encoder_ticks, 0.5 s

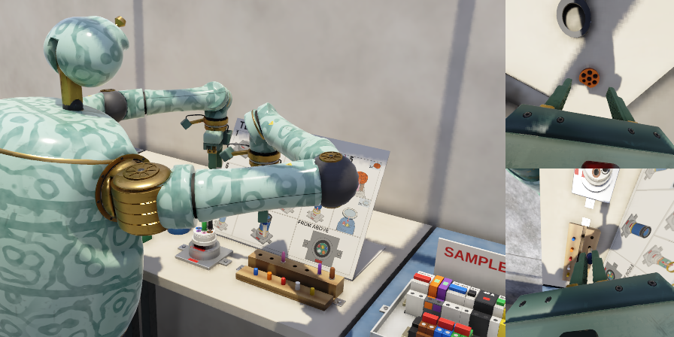R joints 107 44 -91 118 -120 112 -93, 431 -170 140, 1 0 -100, 76 65 0, 10. L joints 94 26 -82 56 118 -112 14, 638 236 77, 0 1 -100, 80 61 1, 65. Torso joints 280. Base. Camera -456 -1060 748, 64 67 -37, 73 -69 2
3263,2550,1018,3395,678,3319,994,10,3114,2342,1118,2688,3395,771,2206,65,280,0,0,2048

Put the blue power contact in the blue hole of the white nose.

3266,2366,1068,3392,698,3346,1167,7,3113,2342,1118,2688,3394,772,2206,65,280,0,0,2048
